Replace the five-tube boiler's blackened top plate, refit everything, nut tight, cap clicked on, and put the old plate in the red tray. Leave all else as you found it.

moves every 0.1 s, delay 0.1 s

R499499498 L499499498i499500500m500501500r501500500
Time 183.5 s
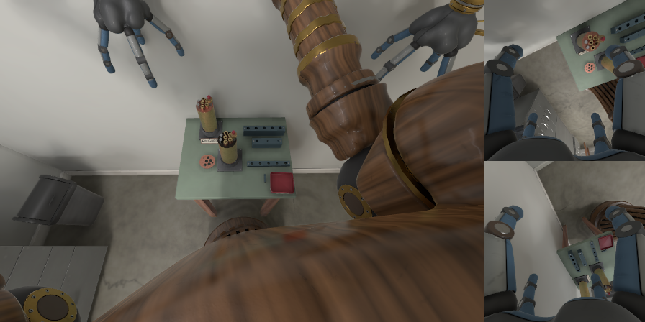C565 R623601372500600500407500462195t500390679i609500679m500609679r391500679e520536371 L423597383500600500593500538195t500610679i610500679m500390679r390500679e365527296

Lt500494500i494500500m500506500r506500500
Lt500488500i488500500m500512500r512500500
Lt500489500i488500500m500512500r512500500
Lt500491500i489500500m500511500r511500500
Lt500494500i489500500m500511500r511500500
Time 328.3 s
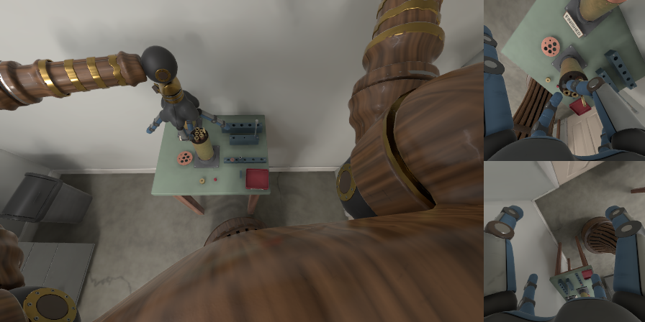C565 R666601321500600500407500462195t500390679i609500679m500609679r391500679e576528371 L449647349500600500494500600019t500519679i646500658m500481679r354500658e359562299

hold
hold
hold
L499503498
L499507498
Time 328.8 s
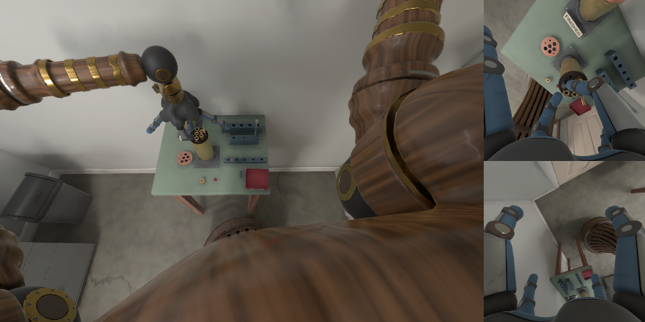C565 R666601321500600500407500462195t500390679i609500679m500609679r391500679e576528371 L449648349500600500494500600019t500519679i646500658m500481679r354500658e359562299

L500510498
L500512498
L500511499
L500507499
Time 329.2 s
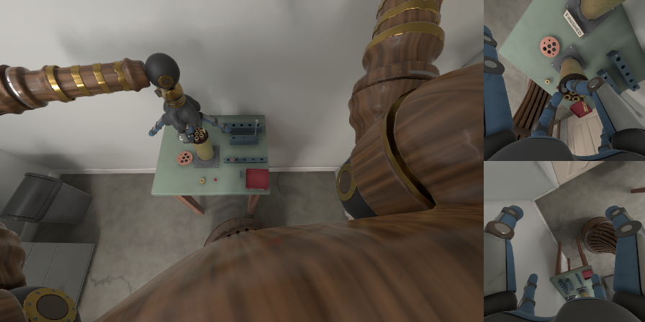C565 R666601321500600500407500462195t500390679i609500679m500609679r391500679e576528371 L450652349500600500494500600019t500519679i646500658m500481679r354500658e359565299

L499503498
L499500498
hold
hold
Lt500497500m500503500
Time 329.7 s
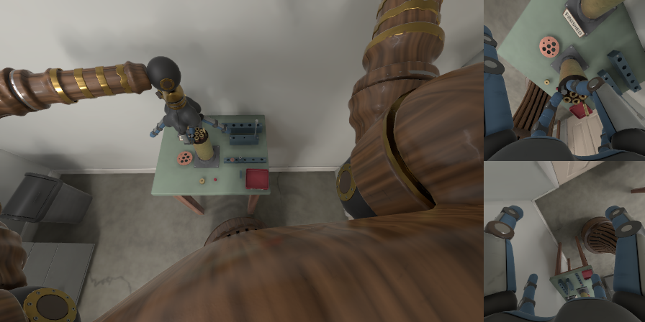C565 R666601321500600500407500462195t500390679i609500679m500609679r391500679e576528371 L450653349500600500494500600018t500519679i646500658m500481679r354500658e359565299

Lt500495500m500505500
Lt500495500
Lt500495500m500505500
Lt500499499m500502499
Lt500494496i498500502m500510494r503500502
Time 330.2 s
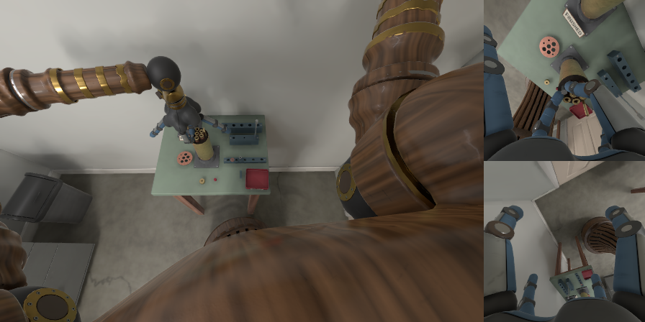C565 R666601321500600500407500462195t500390679i609500679m500609679r391500679e576528371 L450653349500600500494500600010t500514680i646500658m500485680r354500658e359565299

Lt500488492i494500505m500519488r506500505
Lt500483489i491500508m500524484r508500506
Lt500484490i491500507m499523485r508500506
Li492500506m498522486r508500506
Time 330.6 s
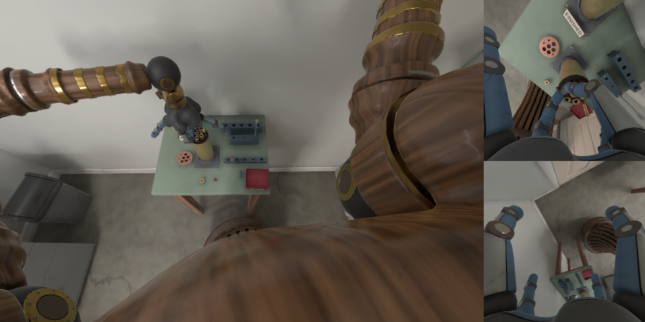C565 R666601321500600500407500462195t500390679i609500679m500609679r391500679e576528371 L450653349500600500494500600006t500513678i638500664m502487678r362500663e359565299

Lt500485491i492500506m497522486r508500505
Li492500505r508500505
Li492500505r508500505
L499498498r507500504
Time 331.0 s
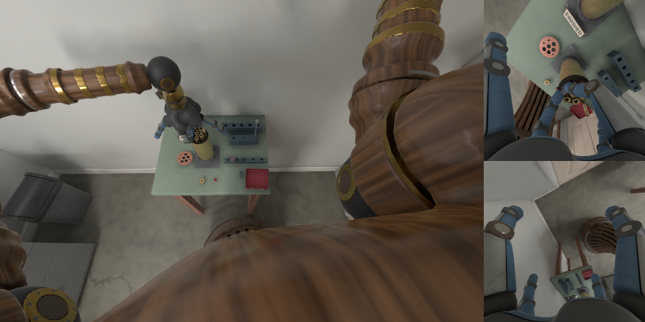C565 R666601321500600500407500462195t500390679i609500679m500609679r391500679e576528371 L450653349500600500494500600006t500513678i630500670m502487678r370500669e359565299

L499493498i494500504m497522486r507500504
L499486499i494500503r506500504
L500476499r505500503
L500466498i498500501r506500503
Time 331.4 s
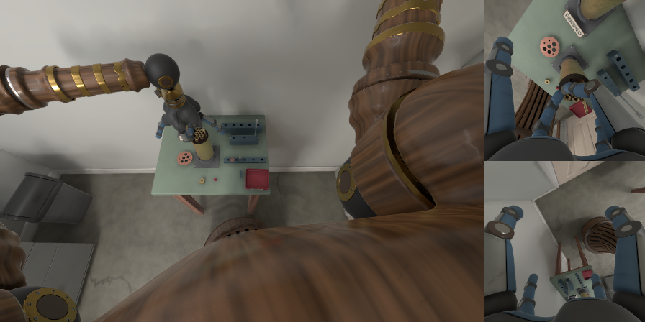C565 R666601321500600500407500462195t500390679i609500679m500609679r391500679e576528371 L450647349500600501494499600006t500513678i621500675m501487678r378500674e359562299

L500456498i497500501r506500503
L499449498
L500446499
L500446499t501485491i497500501m496522486
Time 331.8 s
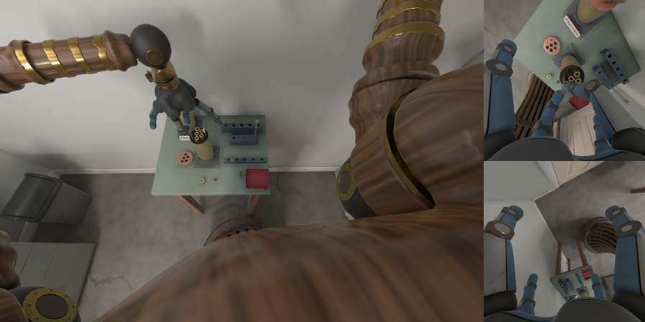C565 R666601321500600500407500462195t500390679i609500679m500609679r391500679e576528371 L450626349500600501494499600006t500513678i618500676m501487678r384500677e358549297

L499446499e503475498
L499446498e504477498
L499446498499500500500
L499447499
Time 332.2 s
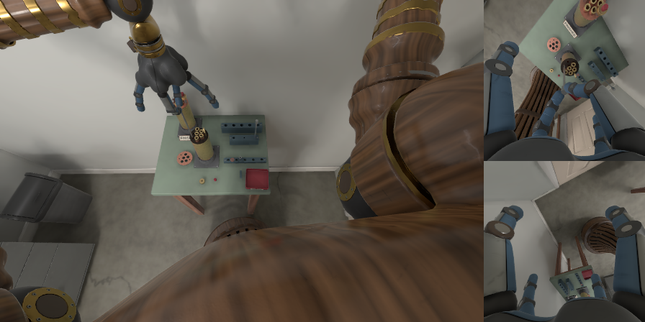C565 R666601321500600500407500462195t500390679i609500679m500609679r391500679e576528371 L450602349500600501494499600006t500513678i616500677m501487678r384500677e359537296

L500453499499501500500
L502462499
L504479501500502500500
L507493503500503500500
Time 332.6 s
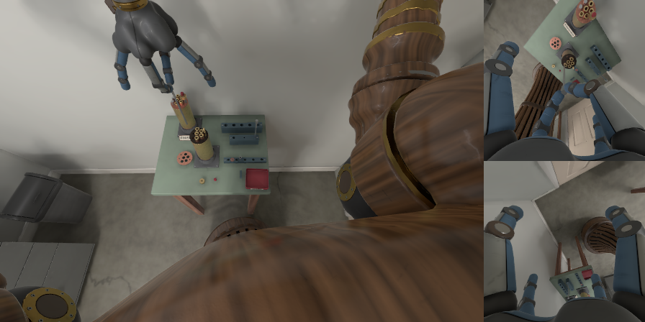C565 R666601322500600500407500462195t500390679i609500679m500609679r391500679e576528371 L451586350500600500496500600006t500513678i616500677m501487678r384500677e362529295

L513500505500504500500
L519500508500504500500
L526500511500505500500
L531499513500505500500
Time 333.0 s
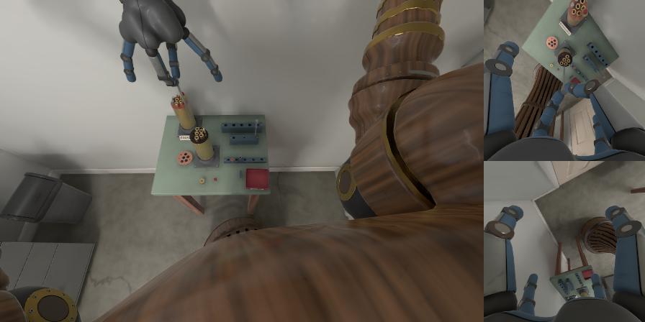C565 R666601321500600500407500462195t500390679i609500679m500609679r391500679e576528371 L459586354500600500502500600006t500513678i616500677m501487678r384500677e369529302

L536499515501505500500
L539501517501506500500e536505528
L541510518501506500500
L541520518501505500500
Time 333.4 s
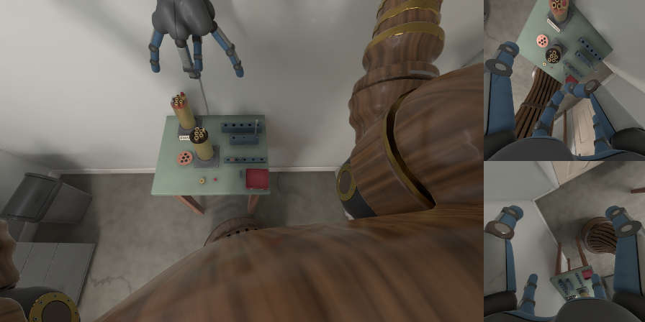C565 R666601321500600500407500462195t500390679i609500679m500609679r391500679e576528371 L473587361499600499510501600006t500513678i616500677m501487678r384500677e384530313

L540523517501506499500
L537524516501506499500
L533524514501505499500
L529524512501506499500t501485491m495522486
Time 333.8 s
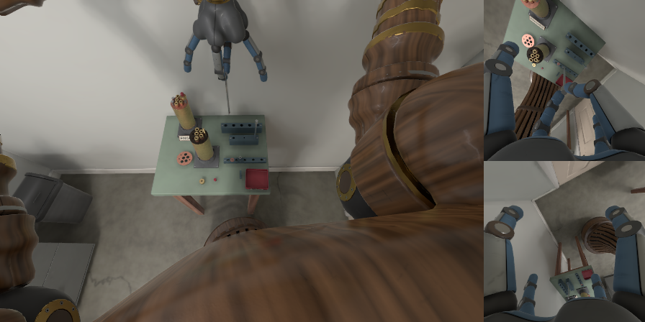C565 R666601321500600500407500462195t500390679i609500679m500609679r391500679e575528370 L491598369499600499518501598006t500513678i616500677m501487678r384500677e399536322

L523524509501506500500t501485491
L517525507501505500500t501485491
L510528504502504499500t501485491
L505534501501504499500t501485491m497522486
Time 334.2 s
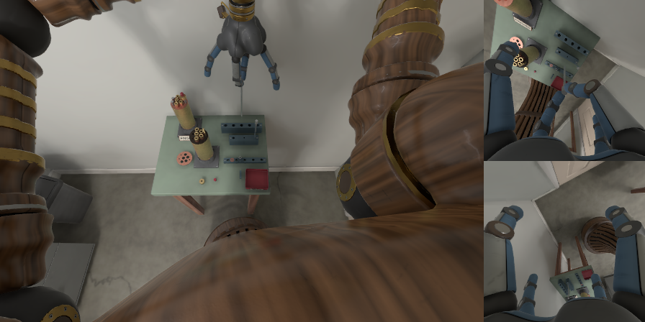C565 R666601321500600500407500462195t500390679i609500679m500609679r391500679e575528370 L500609374499600499526501596006t500513678i616500677m499487678r384500677e407543327

L502541500501503499500
L501547499501502499500e501531504
L500551499
L499550498500501500500
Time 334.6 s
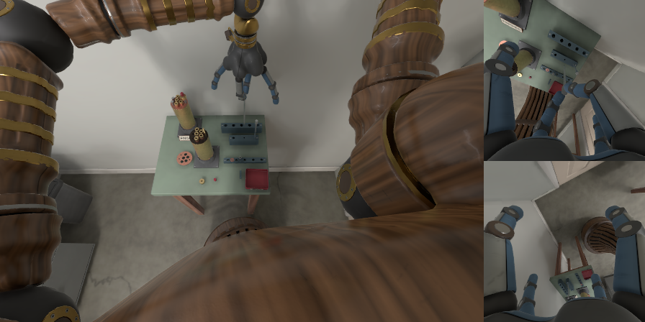C565 R666601321500600500407500462195t500390679i609500679m500609679r391500679e575528371 L502628374500600500530500595006t500513678i616500677m499487678r384500677e408554328

L499539498
L500527498
L499513498t501485491m498522486
hold
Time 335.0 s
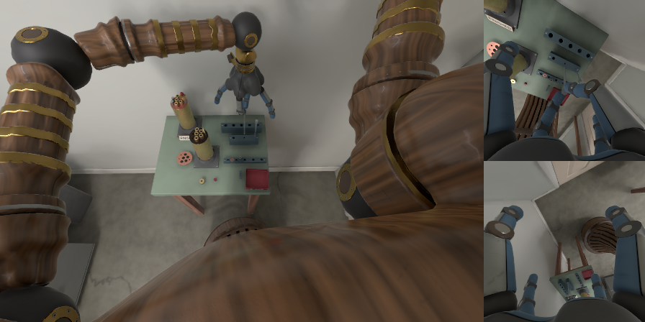C565 R666601321500600500407500462195t500390679i609500679m500609679r391500679e575528370 L502644374500600499531501595006t500513678i616500677m499487678r384500677e408561329

hold
hold
hold
L500500499
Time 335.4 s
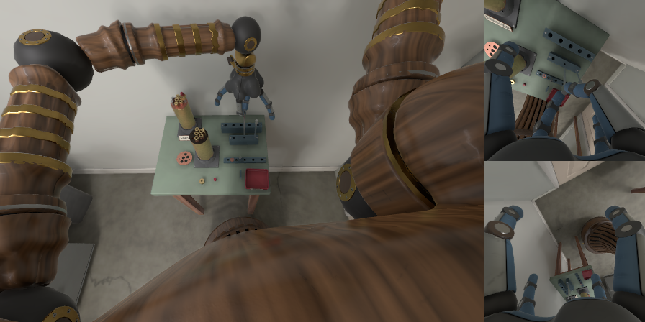C565 R666601321500600500407500462195t500390679i609500679m500609679r391500679e575528370 L502644374500600500531500595006t500513678i616500677m499487678r384500677e408561329

L499501499
L499502499
L499504500
L499506500
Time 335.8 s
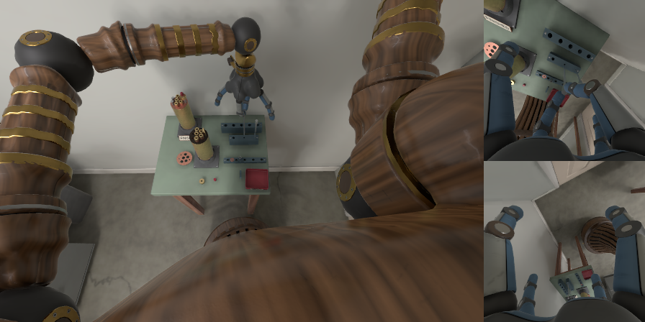C565 R666601321500600500407500462195t500390679i609500679m500609679r391500679e575528370 L502646375500600500531500595006t500513678i616500677m499487678r384500677e408562329

L499506500t501485491m499522486
L499505500
L499505499
L499503499
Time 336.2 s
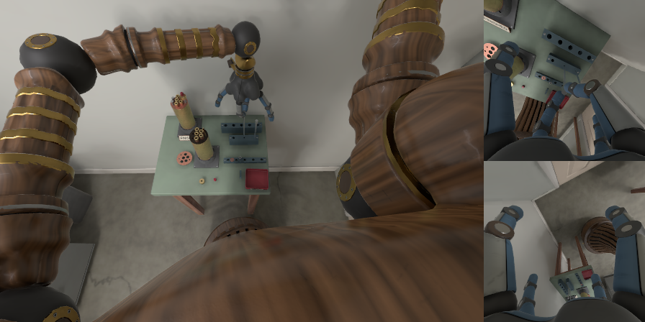C565 R666601321500600500407500462195t500390679i609500679m500609679r391500679e575528370 L501649375500600500531500595006t500513678i616500677m500487678r384500677e409563329

L499501499
hold
hold
L500499498
hold
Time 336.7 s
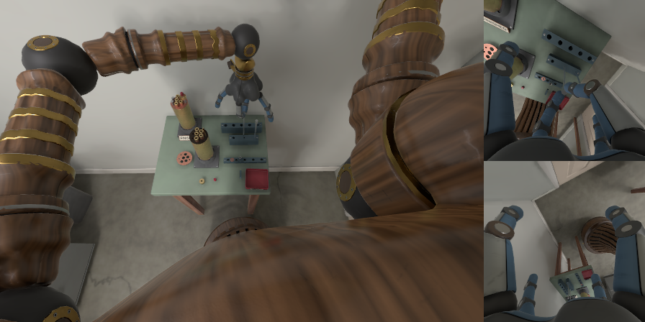C565 R666601321500600500407500462195t500390679i609500679m500609679r391500679e575528370 L501649375500600500531500595006t500513678i616500677m500487678r384500677e409564329

hold
hold
hold
hold
hold
L500499498
hold
L500499498
L500499498
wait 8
L500499497
hold
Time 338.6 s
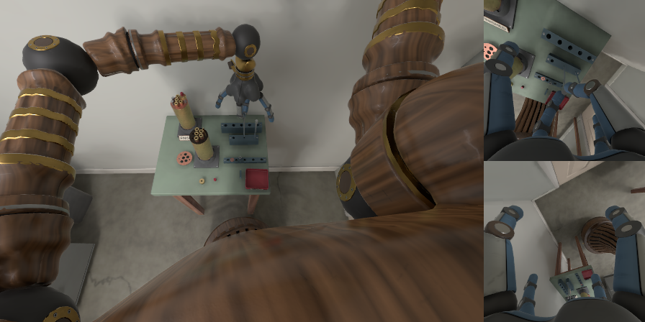C565 R666601321500600500407500462195t500390679i609500679m500609679r391500679e575528370 L502649375500600500531500595006t500513678i616500677m500487678r384500677e409564329

hold
hold
hold
hold
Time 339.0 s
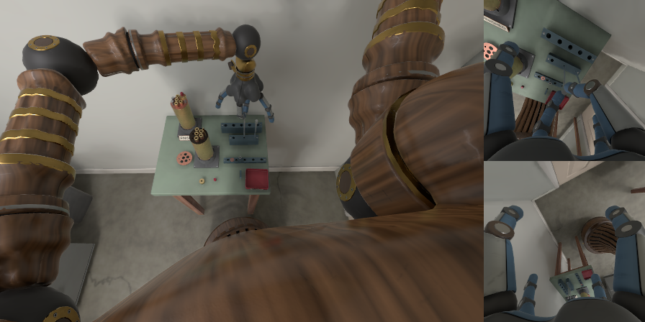C565 R666601321500600500407500462195t500390679i609500679m500609679r391500679e575528370 L502649375500600500531500595006t500513678i616500677m500487678r384500677e409564329

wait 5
L499500498
hold
L499501499
L499502499
L499503498
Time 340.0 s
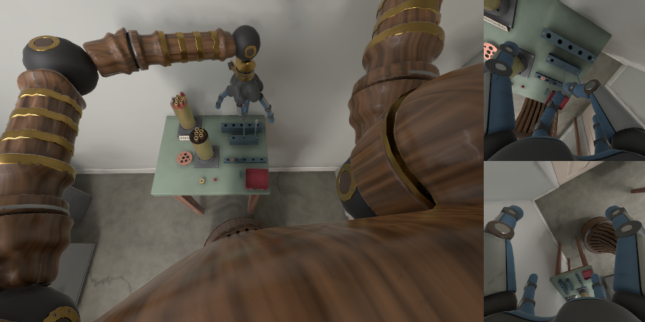C565 R666601321500600500407500462195t500390679i609500679m500609679r391500679e575528370 L502650375500600500531500595006t500513678i616500677m500487678r384500677e409564329

L499503498
Lm499521486
hold
L500499499
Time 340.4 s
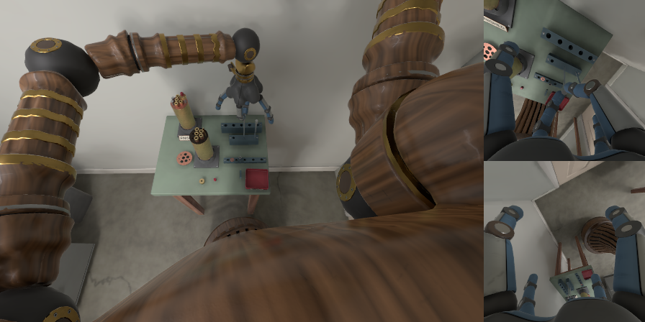C565 R666601321500600500407500462195t500390679i609500679m500609679r391500679e575528370 L502651375500600500531500595006t500513678i616500677m500487678r384500677e409565329

hold
hold
L499503498501500500500
L499507498
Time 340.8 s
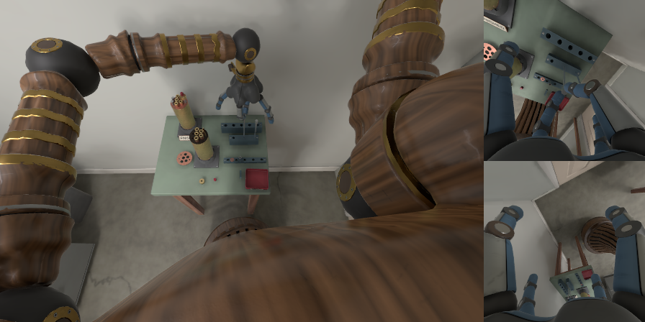C565 R666601321500600500407500462195t500390679i609500679m500609679r391500679e575528370 L502652375500600500531500595006t500513678i616500677m500487678r384500677e409565329

L499511498
L499514498
L500515498
L500514498
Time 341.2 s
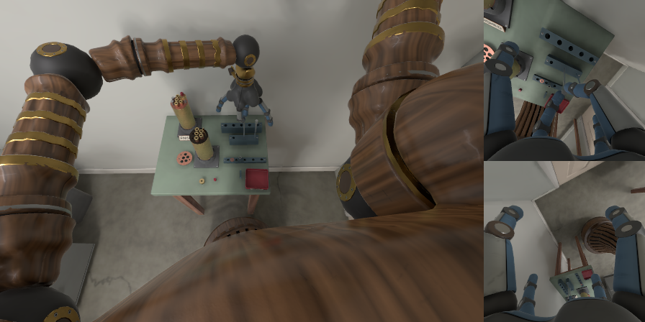C565 R666601321500600500407500462195t500390679i609500679m500609679r391500679e575528370 L502658375500600500531500595006t500513678i616500677m500487678r384500677e409568329

L499510498
L499506498
hold
hold
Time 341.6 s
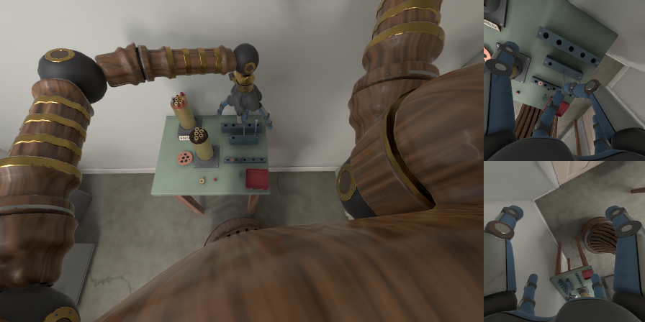C565 R666601321500600500407500462195t500390679i609500679m500609679r391500679e575528370 L502662375500600500531500595006t500513678i616500677m500487678r384500677e410570329

L499499499
hold
Lt500488493m499516490
Lt500496498m500506497
Lt500501500m500499500
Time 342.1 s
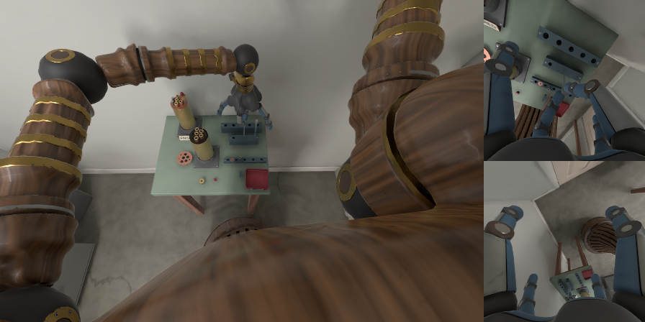C565 R666601321500600500407500462195t500390679i609500679m500609679r391500679e575528370 L502662375500600500531500595008t500513678i616500677m500486678r384500677e410570329

Lt500501500m500499500
Lt500502499m500498499
Lt500502499m500498499
Lt500506500i505500497m500494500r494500497
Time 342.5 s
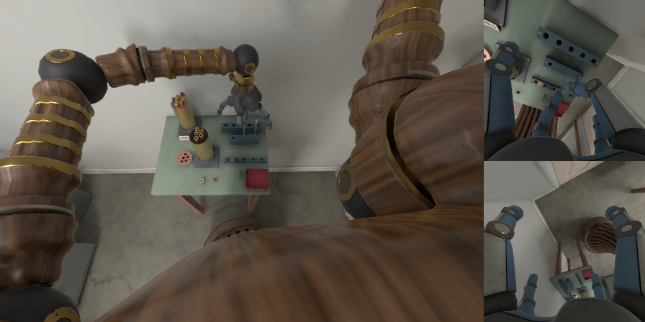C565 R666601321500600500407500462195t500390679i609500679m500609679r391500679e575528370 L502662375500600500531500595013t500516678i616500677m500484677r384500677e410570329

Lt500507501i516500491m500493501r484500491
Li521500488r483500491
Li520500488r484500490
Li513500491r486500490
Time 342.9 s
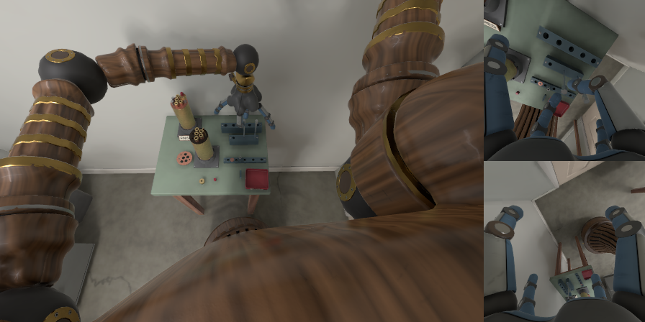C565 R666601321500600500407500462195t500390679i609500679m500609679r391500679e575528370 L502662375500600500531500595025t500523679i636500666m500478678r368500668e410570329

Li509500493r487500490
Li506500495
hold
Lr498500498
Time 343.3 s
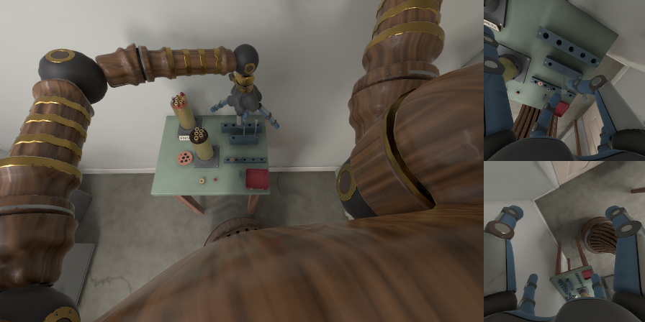C565 R666601321500600500407500462195t500390679i609500679m500609679r391500679e575528370 L502662375500600500531500595026t500523679i645500658m500477678r355500658e410570329

L499498498
L499494498
L500488499
L500478499500502500500
L499468498500506500500
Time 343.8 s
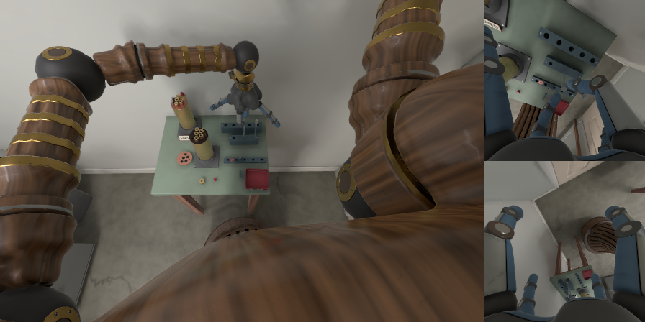C565 R666601321500600500407500462195t500390679i609500679m500609679r391500679e575528370 L502657375500600500532500595026t500523679i646500658m500477679r354500657e409567329

L496461497500511500500
L490461495500514500500
L477472491500516500500
L464486486500516500500
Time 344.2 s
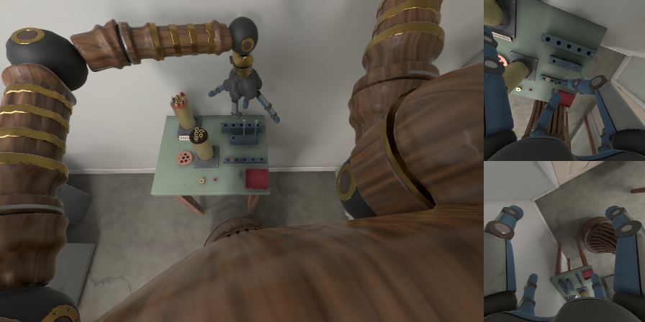C565 R666601321500600500407500462195t500390679i609500679m500609679r391500679e575528370 L495641372500600501553499585026t500523679i646500658m500477678r354500657e402558327

L455496484500516500500
L452499483499516500500e459502482
L452501482499516500500e460503480
L452501482499516500500e461501478
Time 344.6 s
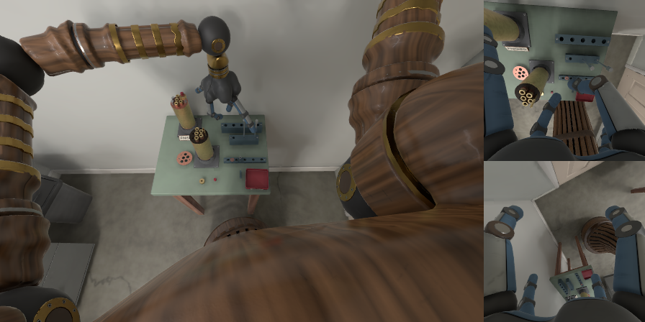C565 R666600321500600500407500462195t500390679i609500679m500609679r391500679e576528370 L477640366501600501570499571026t500523679i646500658m500477678r354500657e384557318

L453500482499516501500e461502476
L454501483499516501500e465500476
L461506485499513500500e472503479
L470509488499509500500
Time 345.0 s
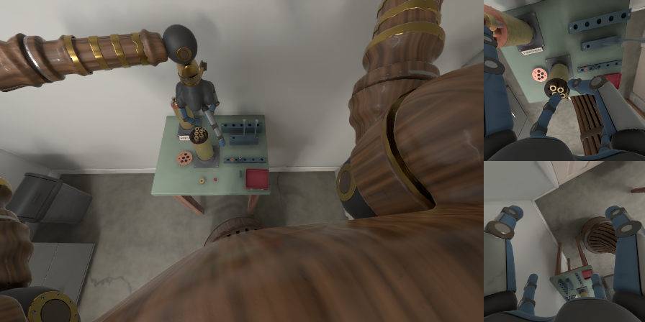C565 R666601321500600500407500462195t500390679i609500679m500609679r391500679e576528371 L458642359500600500585499553026t500523679i646500658m500477678r354500657e368558307

L483511493500505501500
L495511497500502501500
L500506499
hold
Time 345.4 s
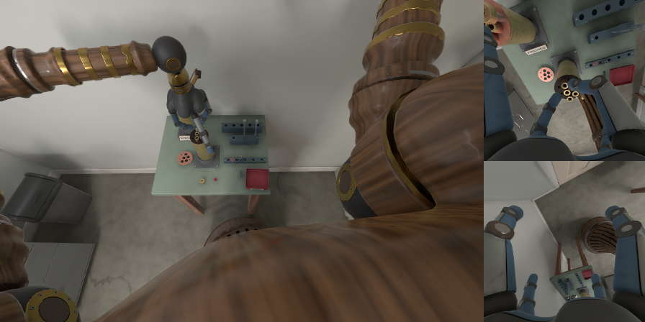C565 R666601321500600500407500462195t500390679i609500679m500609679r391500679e576528371 L454647358500600500587500549026t500523679i646500658m500477679r354500657e365560305

hold
hold
hold
hold
